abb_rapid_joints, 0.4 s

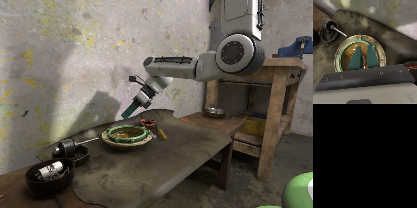R joints 22 -17 -18 107 32 -70 126, 682 83 571, 41 54 -74, 70 -70 -12, 17. Torso joints 372. Camera 115 520 766, 66 -73 -20, -74 -67 3
MoveAbsJ [22.1,-17.0,-18.1,107.3,32.1,-69.6,126.3], vmax, fine, tool0;
g_MoveTo 16.7;
Set_torso [371.8];

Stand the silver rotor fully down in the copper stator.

MoveAbsJ [12.3,-7.3,-25.5,101.1,31.1,-78.8,116.1], vmax, fine, tool0;
g_MoveTo 26.4;
